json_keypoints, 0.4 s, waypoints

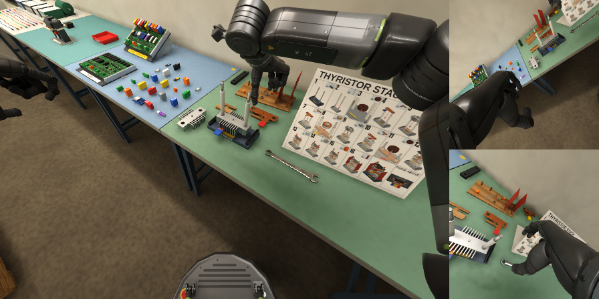R 563 -117 247, -5 -8 -100, 73 -69 1, 75, tips 15 3 124, 24 92 125, 6 93 125, -10 40 66, -21 39 59. L 406 400 318, 0 0 -100, -82 57 0, 30, tips 16 -16 107, 16 -78 108, 6 -44 74, -10 -40 66, -21 -39 59. Base. Head 0 48. Camera 105 2 561, 62 0 -79, 0 -100 0
{"right": {"points": [569.6, -108.0, 366.1, 528.8, -84.9, 245.9, 597.5, -149.9, 247.3], "thumb": [14.9, 2.9, 124.5], "index": [24.0, 91.9, 125.0], "middle": [6.1, 93.1, 125.3], "ring": [-9.7, 39.9, 65.9], "little": [-21.5, 38.9, 59.3]}, "left": {"points": [405.8, 400.3, 437.7, 385.7, 414.0, 317.6, 426.6, 385.9, 317.8], "thumb": [16.0, -16.1, 106.8], "index": [16.2, -77.6, 107.7], "middle": [6.1, -43.7, 74.0], "ring": [-9.9, -40.0, 66.0], "little": [-21.4, -39.3, 59.2]}, "base": [0.0, 0.0, 0.000], "head": [0.000, 0.837]}

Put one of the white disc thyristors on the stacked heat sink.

{"right": {"points": [501.0, -193.4, 355.7, 461.1, -165.5, 236.3, 521.5, -238.2, 236.5], "thumb": [14.8, 2.1, 123.9], "index": [24.0, 91.7, 125.0], "middle": [6.1, 91.8, 125.2], "ring": [-9.7, 39.8, 65.9], "little": [-21.3, 38.9, 59.4]}, "left": {"points": [405.7, 400.8, 437.7, 385.5, 414.6, 317.6, 426.7, 386.3, 317.8], "thumb": [15.9, -15.9, 106.6], "index": [16.3, -77.5, 107.6], "middle": [6.1, -43.7, 74.1], "ring": [-9.9, -39.8, 65.4], "little": [-21.3, -39.3, 59.2]}, "base": [0.1, 0.0, 0.000], "head": [0.002, 0.837]}
